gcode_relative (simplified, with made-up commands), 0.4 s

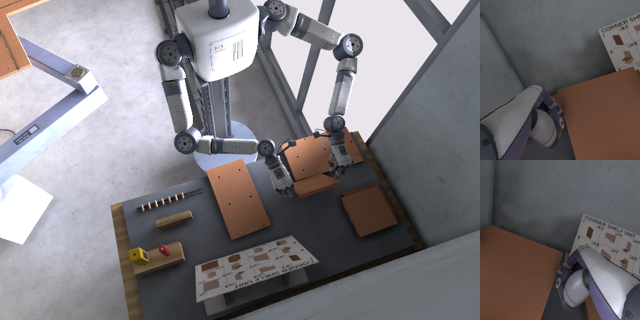R 673 17 135, 45 25 -86, 89 -24 39, 0, tips 21 44 80, 16 54 126, 6 44 74, -10 40 66, -22 39 60. L 693 207 137, 38 -34 -86, -92 -3 -40, 0, tips 21 -44 81, 16 -57 127, 6 -43 74, -11 -41 66, -22 -39 60. Base. Camera 981 -389 1412, -38 20 -90, 45 89 0

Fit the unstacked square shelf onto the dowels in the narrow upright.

T1 G91 G1 X-45.1 Y4.9 Z11.0 A-0.1 B0.2 C-0.3 S0.0
T1 M100 (index) 0.2 -2.8 -0.8
T2 G91 G1 X-45.1 Y5.4 Z11.2 A-0.3 B0.6 C-0.2 S0.0
T2 M100 (index) 0.8 4.9 -1.9
